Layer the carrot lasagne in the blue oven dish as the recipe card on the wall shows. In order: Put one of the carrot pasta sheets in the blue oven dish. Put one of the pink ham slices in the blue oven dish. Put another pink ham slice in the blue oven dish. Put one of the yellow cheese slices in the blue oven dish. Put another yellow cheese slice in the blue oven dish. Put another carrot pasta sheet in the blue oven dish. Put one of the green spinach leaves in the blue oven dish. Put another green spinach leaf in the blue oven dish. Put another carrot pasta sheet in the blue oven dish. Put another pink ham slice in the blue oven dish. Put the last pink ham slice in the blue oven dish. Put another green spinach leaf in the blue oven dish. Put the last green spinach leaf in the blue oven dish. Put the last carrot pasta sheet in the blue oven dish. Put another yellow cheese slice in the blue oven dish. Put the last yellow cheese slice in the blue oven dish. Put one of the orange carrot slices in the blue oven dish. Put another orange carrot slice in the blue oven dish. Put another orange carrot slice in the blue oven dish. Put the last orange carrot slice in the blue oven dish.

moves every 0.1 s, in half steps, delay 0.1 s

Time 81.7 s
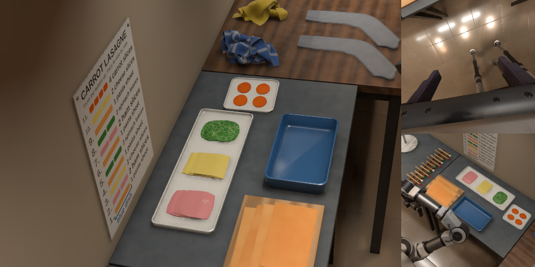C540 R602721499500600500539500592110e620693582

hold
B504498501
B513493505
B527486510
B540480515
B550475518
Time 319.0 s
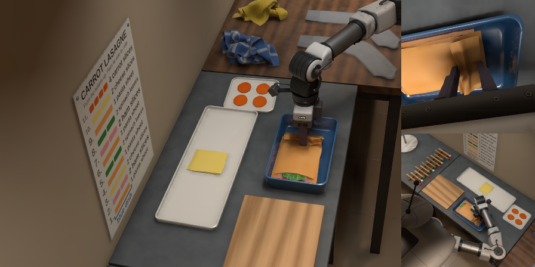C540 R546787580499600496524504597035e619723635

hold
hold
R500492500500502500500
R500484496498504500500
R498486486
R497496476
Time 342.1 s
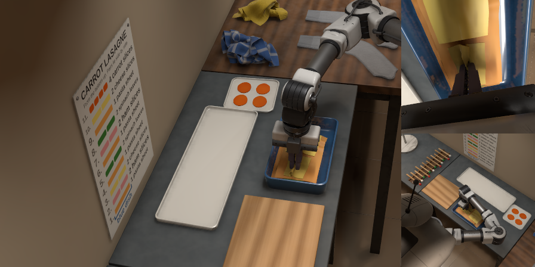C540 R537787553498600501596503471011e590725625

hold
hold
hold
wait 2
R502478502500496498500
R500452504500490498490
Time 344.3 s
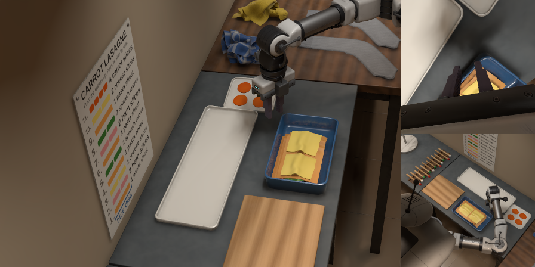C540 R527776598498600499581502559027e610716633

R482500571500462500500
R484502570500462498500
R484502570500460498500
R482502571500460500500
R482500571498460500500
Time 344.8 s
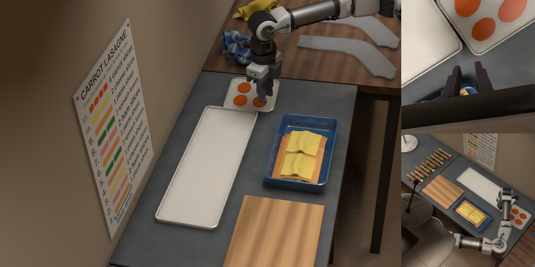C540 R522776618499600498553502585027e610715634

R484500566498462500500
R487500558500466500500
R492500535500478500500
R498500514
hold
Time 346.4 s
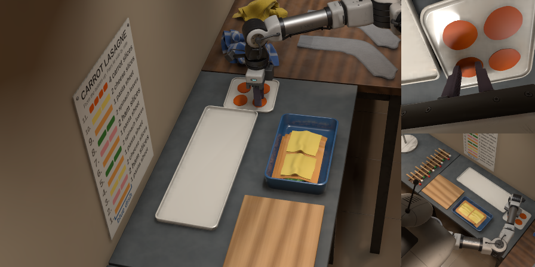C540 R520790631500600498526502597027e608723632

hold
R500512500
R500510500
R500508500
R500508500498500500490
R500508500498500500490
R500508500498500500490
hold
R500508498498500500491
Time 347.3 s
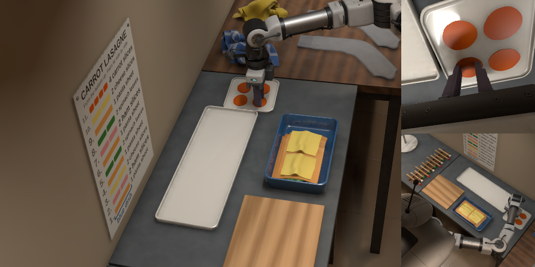C540 R520790631499600498526502597017e609723633

R500508496500500500491
R500508496500500498495
hold
hold
hold
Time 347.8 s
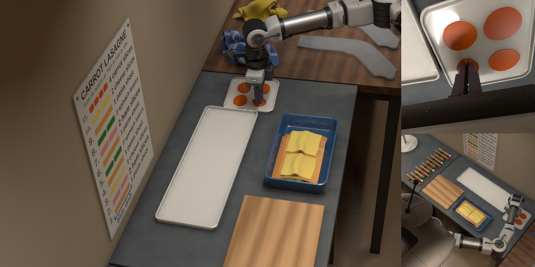C540 R519790631500600499526501597004e608723632

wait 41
R502504498
R502500498
R500498500
hold
R500500500
hold
hold
hold
R500476498500504500500
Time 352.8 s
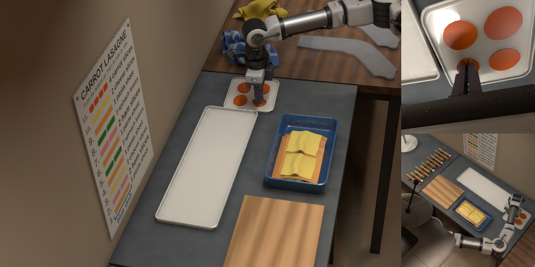C540 R519790631500600498526502597004e608723632

R502452496500510500500
R504436485500520502500
R507438471500532500500
R509450455500538500500
R513466440500538500500
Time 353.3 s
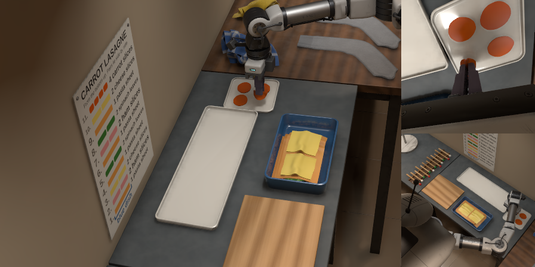C540 R520779628499600498539502592004e610717633

R516484432500538500500
R516494430500538500500
R516498430502538500500e500506500
R516500428502538500500
R518500427500538500500
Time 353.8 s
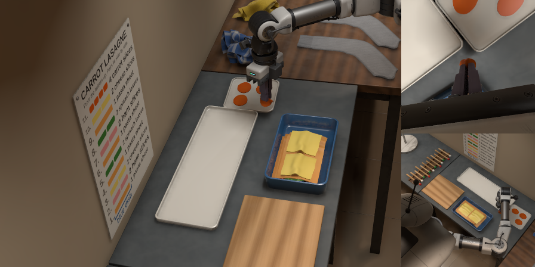C540 R524775609499600499570501572004e611716634

R518500427500538502500
R518500427500538502500
R515500426500538500500
R516500428500538500500
R516500428500538500500
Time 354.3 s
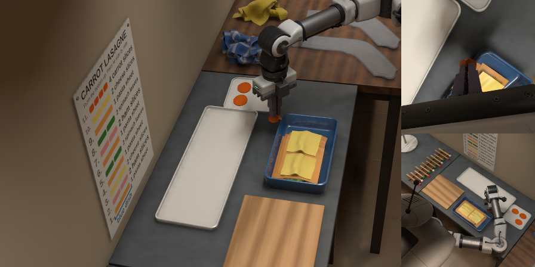C540 R528775592498600499588502548004e608716633

R518500427500538500500
R518500427500538500500e473510491
R516500428500538502500
R516502428500538502500
R516504428500538500500
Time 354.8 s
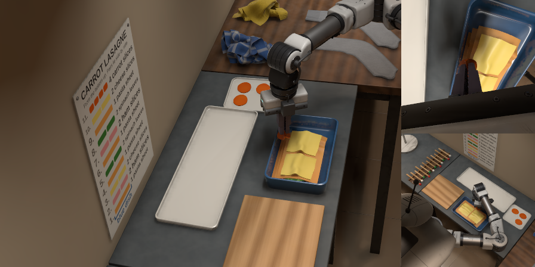C540 R533775573498600500599502516004e602717631

R516504428500540500500
R517504425500538500500
R518504429500538500500
R515504440498532500500
R511502454498524502500
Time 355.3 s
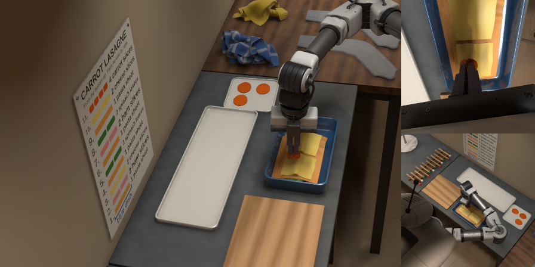C540 R537776554498600501598502482004e590718626

R505502473500514500500
hold
R500500500
hold
hold
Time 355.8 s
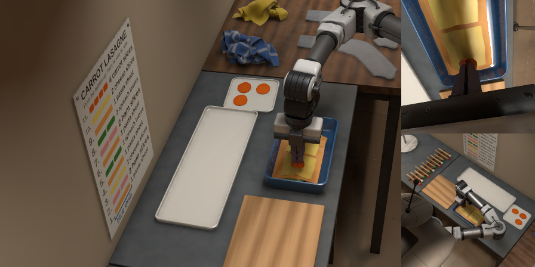C540 R538776548499600500596501471004e586719624

hold
R500522500
R500544500
R500552500
R500542500
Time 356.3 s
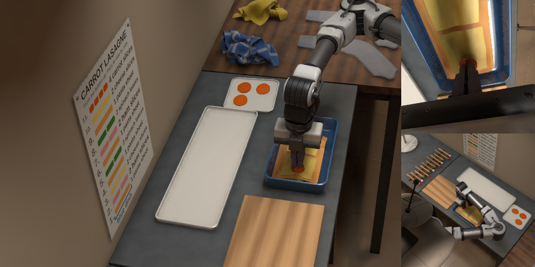C540 R538782548499600500596501471004e586721624

R502528500
R500514500500500502526
R500506500
hold
hold
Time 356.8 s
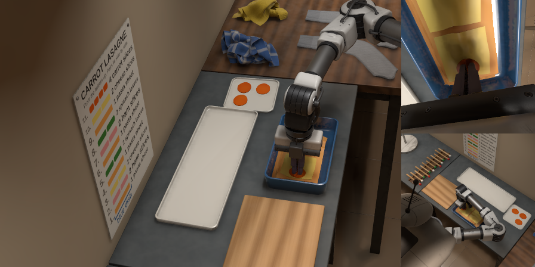C540 R538786548498600500596502471005e586723623

hold
hold
hold
hold
R500476500500496500500e498494498
R498448504500490498497e500478504
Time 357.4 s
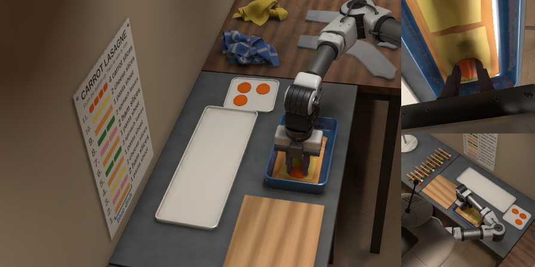C540 R538786548498600500596502471029e586723623

R491442523500480498500e514472512
R483454544500470500500
R475474563500464500500
R473490574500460498500
R469500580500460498500
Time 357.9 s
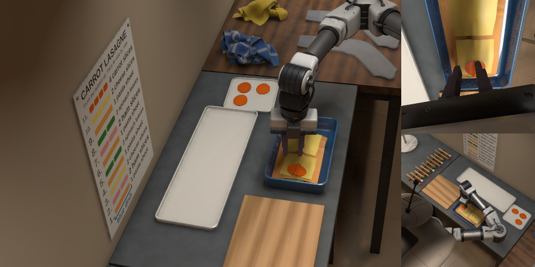C540 R535775556498600500600502491026e591718626

R469500580500460500500
R469500580500460500500
R471500578500460498500
R471502578500460498500e523502509
R469502578500460500500e517504506
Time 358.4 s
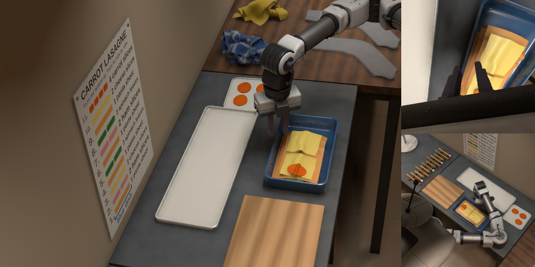C540 R527775578499600499596501529026e601716631

R469500580500460500500e517504506
R469498580500458500500
R469500578498458500500
R469502578500460500500
R469500578500460500500
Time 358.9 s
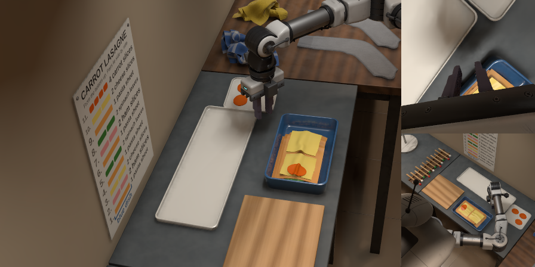C540 R520775597498600498581502559026e603716631

R471500578500460500500
R471500578500460500500
R469500576500460500500
R469502576500460500500
R471502576498460500500
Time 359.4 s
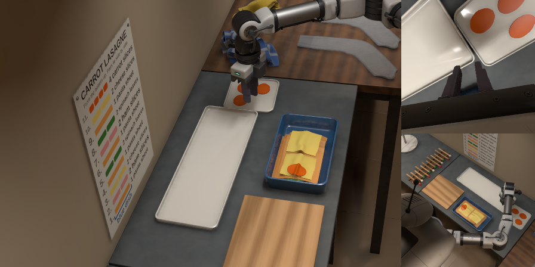C540 R512775618499600498556502583026e601715631

R473500574500462500500
R475500561500468500500
R484500538500480500500
hold
hold
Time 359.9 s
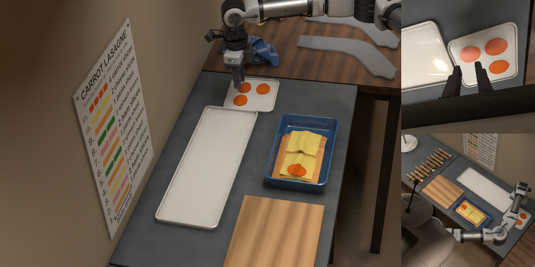C540 R505775634500600497530502595026e594715628

hold
hold
R500526502500496500500
R500552502500492500500
R500568500500490500500
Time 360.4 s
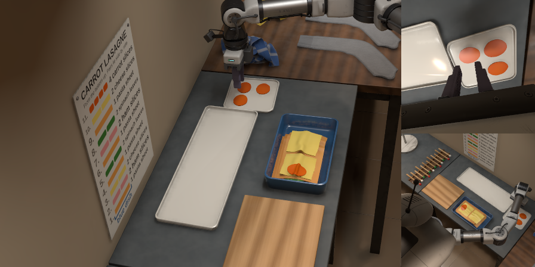C540 R505776635499600498528502596026e594715628

R500564500500492500500
R500552500500494500500
R500536500
R500520500
hold
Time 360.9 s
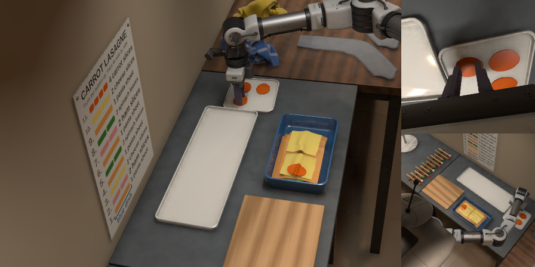C540 R505790635500600498522502597026e594722627

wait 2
R500508500
hold
R500508500500500500490
R500508500500500500490
R500508500498500498490
hold
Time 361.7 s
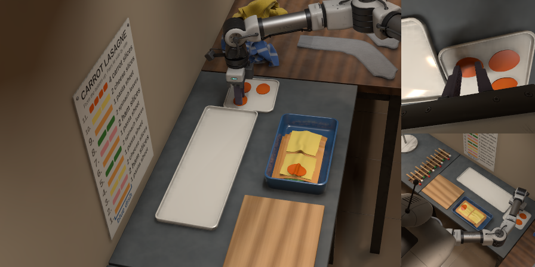C540 R505790635499600499522501597026e594722627

hold
R500508496500500500492
R500508496500500500492
R500508496498500500492
hold
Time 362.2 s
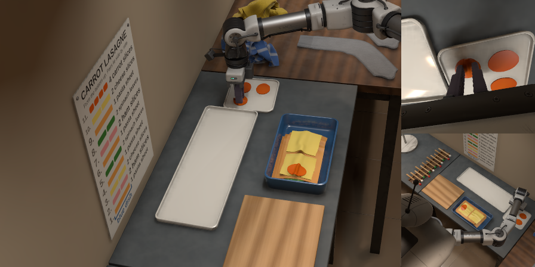C540 R505790635499600499522501597008e594722627

R500508498498500500495
hold
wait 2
R502504498
R500498498
hold
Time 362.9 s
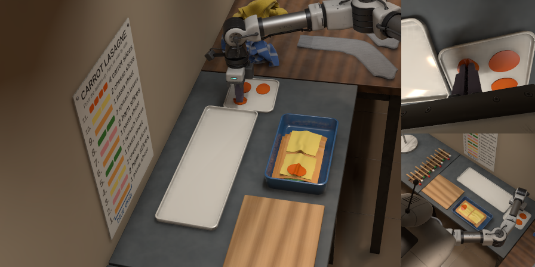C540 R505790635499600498522502597003e594722627

R500498500
hold
hold
R502476498500506500500
R502452496500512500500
R507436487500522500500e509478507
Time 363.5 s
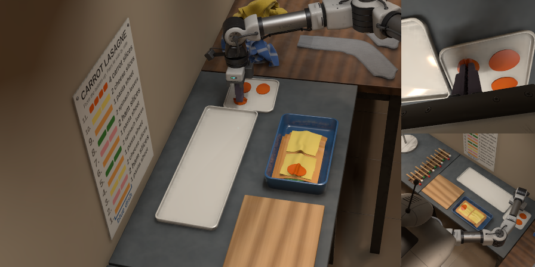C540 R505789635499600498524502597003e594721628

R513440474500532500500
R521452457502538500500
R526468447502538500500
R529482438500538500500
R531494436500540500500
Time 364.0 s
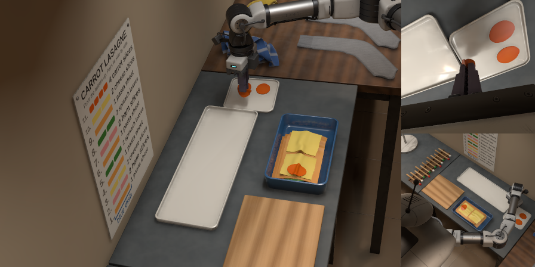C540 R509775626499600499548502588003e599716630

R532500434500540500500
R532500434500538500500
R533500436500538500500
R531500436500540500500
R530500434500540500500
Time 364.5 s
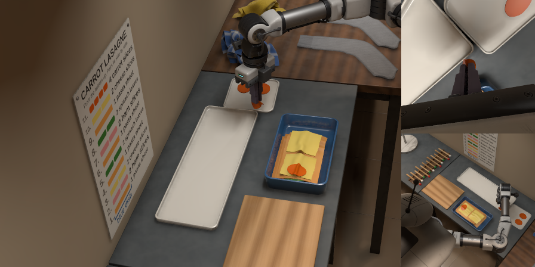C540 R517775609498600499575502566003e605715632

R532500434500540500500
R533500436500538500500
R531500436500538500500
R530498434500540500500
R532498434500540500500
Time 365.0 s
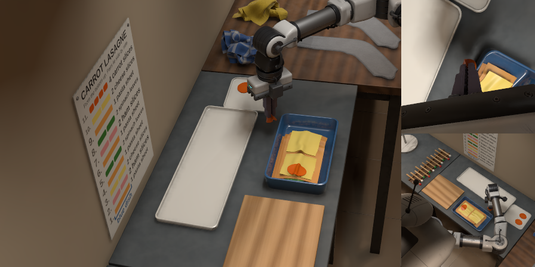C540 R526775590498600500594502534003e606716632

R532500434500540500500
R530502434500538500500
R530502434500538500500
R532502434500540500500
R532504434500540502500
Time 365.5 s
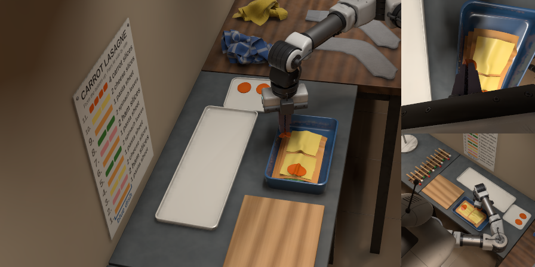C540 R534775575498600500600502504003e603716632

R531504436500538502500
R526504445500532500500
R521504457500526500500e479514490
R511502476500516500500
R505500491
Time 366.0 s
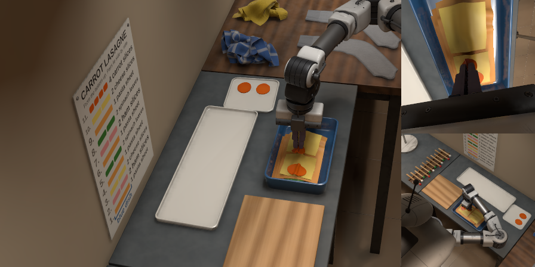C540 R541776560498600501596502474003e597717629

hold
hold
R500524498
R500546498
R500550498
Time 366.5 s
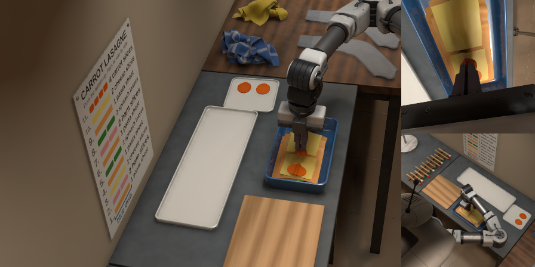C540 R542777559498600501596502471003e597719629

R500540500
R500528500
R500516500500500500527
hold
R500504500
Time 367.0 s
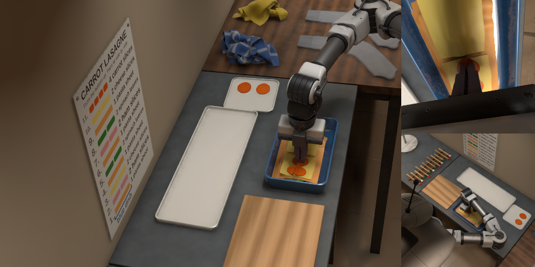C540 R541786559498600501596502471003e597723629

hold
hold
hold
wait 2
R500476500500496500500
R498450504500490500496
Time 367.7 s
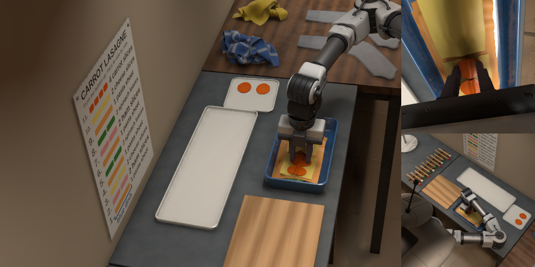C540 R541786559498600501596502471029e597723629

R494442521500480500500
R493452541498470498496
R489472560498464498500e540486515
R486490568500462500500e544498515
R485498574500462500500
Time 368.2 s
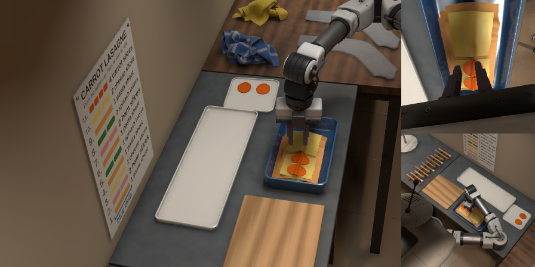C540 R540775566498600500600502491025e602716631

R485500574500462498500
R485502574500462498500
R485500574500460500500
R485500574500460500500
R485500574500462500500
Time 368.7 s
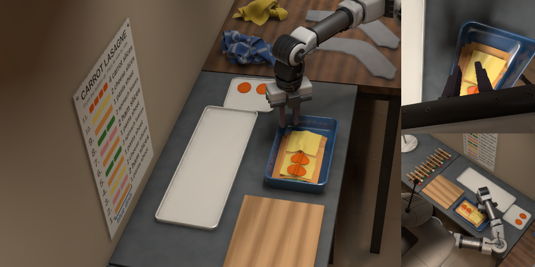C540 R536775585498600499597502525026e612715634

R484500572500462500500e521506504
R485500574500462500500
R485502574500460500500
R485500574500460498500
R484500572500462498500
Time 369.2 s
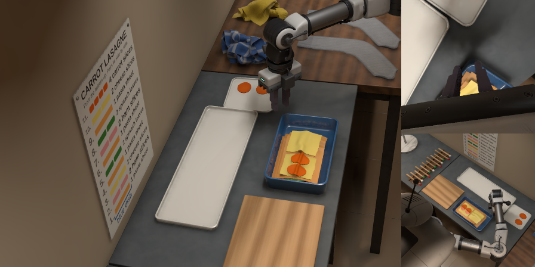C540 R532775604498600499583502556026e617715635

R482500573500462500500
R484502572498462500500
R484500572498462500500
R484500572500460500500
R485500574500460500500
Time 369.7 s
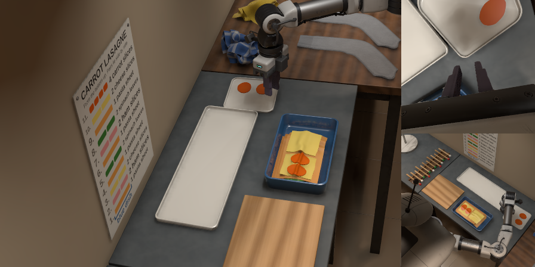C540 R528775623499600498560503580026e617714635

R485500574500462500500
R484500572500462500500e481508496
R484500566500464500500
R487502558500468500500
R492500537500480500500
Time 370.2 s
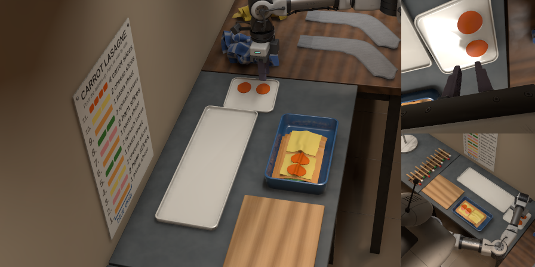C540 R524775642500600498529502596026e613715634

hold
hold
hold
hold
hold
R500526500500502500500
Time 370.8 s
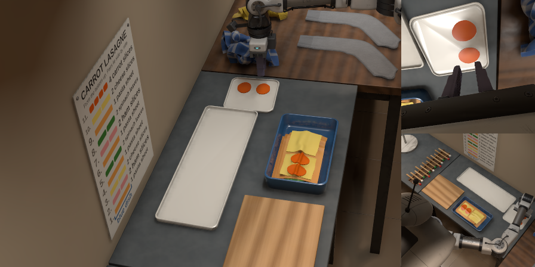C540 R523775647500600498521502598026e611715634

R500552500500504500500
R502568498500506500500
R500566498500506500500
R500552500
R500536500
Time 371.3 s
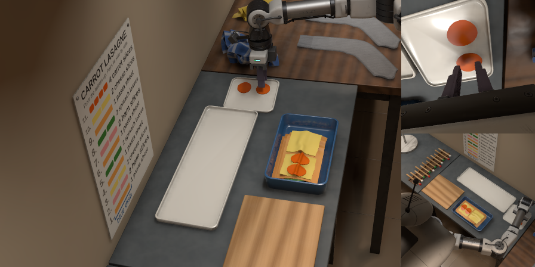C540 R523787647500600498524502597026e611720633

R500518500
hold
R500508500500500500500
hold
R500508500500500500490
R500508500500500500490
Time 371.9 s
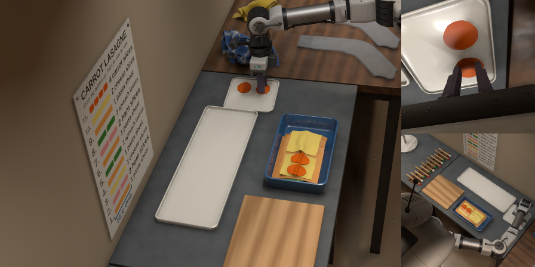C540 R523790647499600498525502597026e611722633

R500508500498500500490
hold
R500508498498500500490
R500508496498500498492
R502508496498500498492
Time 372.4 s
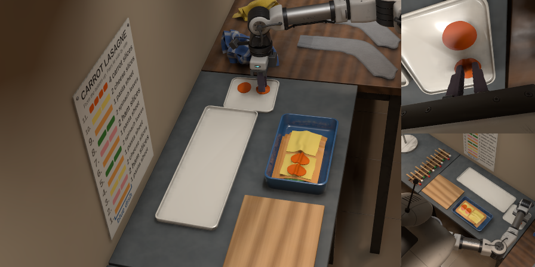C540 R523790647499600499525502597016e611722633

R500508498498500500495
hold
hold
R500508498500498498500
hold
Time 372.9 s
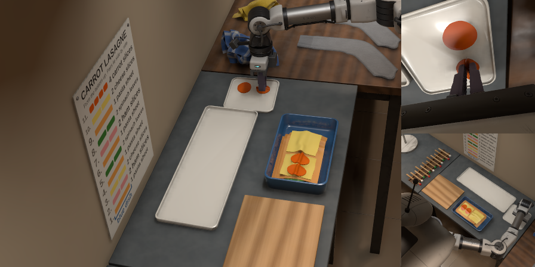C540 R523790647499600498525502597007e611722633

hold
R502504498
R500498498
hold
hold
hold
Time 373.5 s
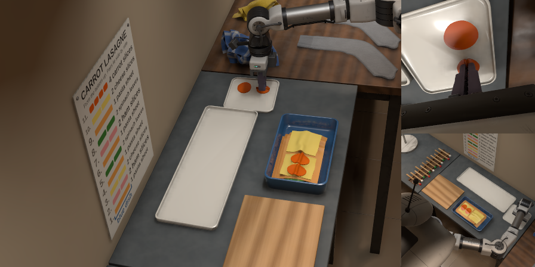C540 R523790647500600498525502597003e611722633

R502476500500504500500
R502454496500512500500
R505438487500522500500
R507440473500532500500
R511450460502538500500
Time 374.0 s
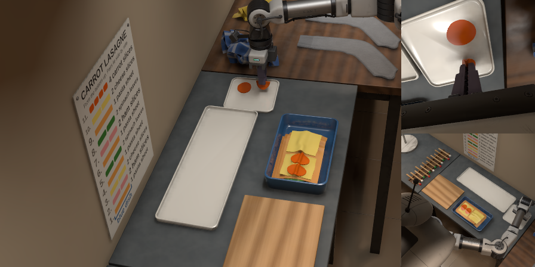C540 R524783645500600498532502595003e612718634

R514466446500538500500
R519482437500538500500
R518492433500538500500e523506503
R518498433500538500500
R518500433500538500500
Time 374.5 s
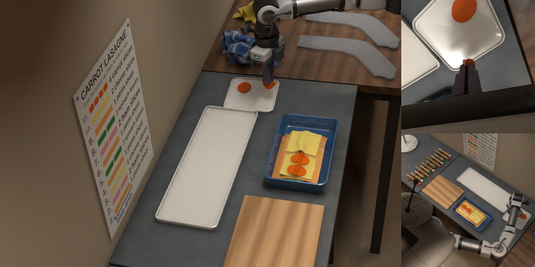C540 R527775632499600499561502579003e617715635

R518500433500538500500
R518500433500538500500
R520500433500540500500
R520500433502540500500
R518500433500538500500
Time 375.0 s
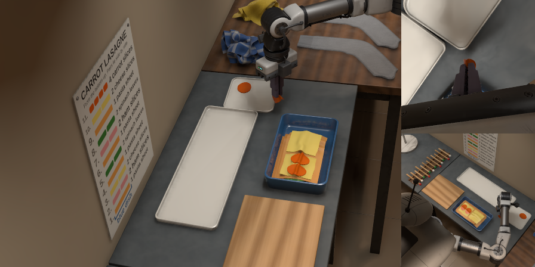C540 R532775614498600499584502554003e620716635

R518500433500538500500
R518500431500538500500
R520500431500538500500
R518500433500538500500
R518502433500538502500
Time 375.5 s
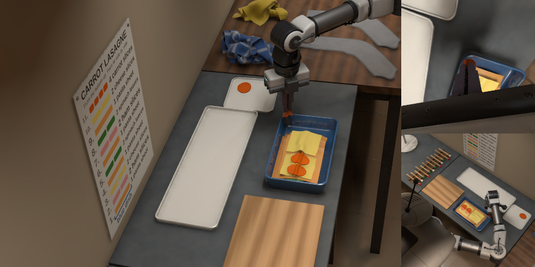C540 R537775596498600500597502523003e619716635

R518502431500540502500e479516494
R520504431500540500500e479514496
R518504431500538500500e471510493
R518504435500536500500e469508492
R515504444500532500500
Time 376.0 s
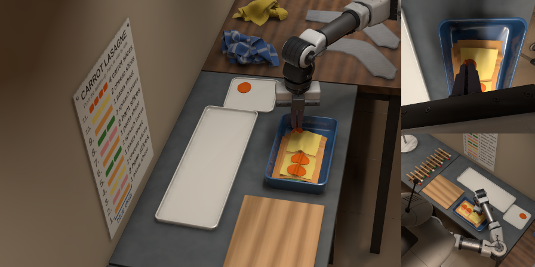C540 R542775579498600500599502490003e613718634

R513502456500526500500
R507502475500516500500
hold
R500500498
hold
